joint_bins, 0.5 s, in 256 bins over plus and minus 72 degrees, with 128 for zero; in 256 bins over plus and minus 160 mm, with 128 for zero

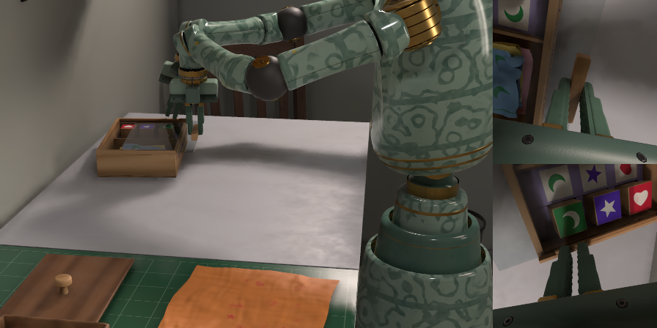R joints 81 3 -71 54 81 -93 -22, 663 -24 81, 31 5 -95, 94 13 32, 8. L joints 76 16 -66 73 105 -120 8, 574 96 76, -1 -2 -100, -99 -13 1, 13. Torso joints 272. Base. Camera 140 1941 650, 16 -93 -33, -99 -16 0

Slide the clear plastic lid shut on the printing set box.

128 128 128 128 128 128 128 21 132 118 132 100 120 135 107 0 128 128 128 128
